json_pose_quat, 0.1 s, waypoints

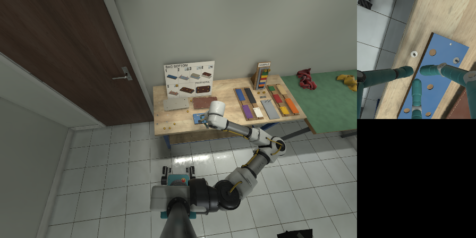R 507 -208 944, 19 0 -98, 98 -3 19, 12, tips 0 -12 199, 11 6 200, -11 7 200. Base. Camera 125 -8 1781, 44 1 -90, 1 -100 0
{"arm": {"position": [0.507, -0.208, 0.944], "rotation": [0.065, 0.714, 0.694, 0.070], "gripper": 0.012, "thumb": [0.000, -0.012, 0.199], "index": [0.011, 0.006, 0.200], "middle": [-0.011, 0.007, 0.200]}, "base": [0.000, 0.000, 0.000]}

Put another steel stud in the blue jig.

{"arm": {"position": [0.503, -0.209, 0.945], "rotation": [0.063, 0.708, 0.701, 0.065], "gripper": 0.013, "index": [0.012, 0.007, 0.200], "middle": [-0.010, 0.006, 0.200]}, "base": [-0.001, 0.000, 0.000]}
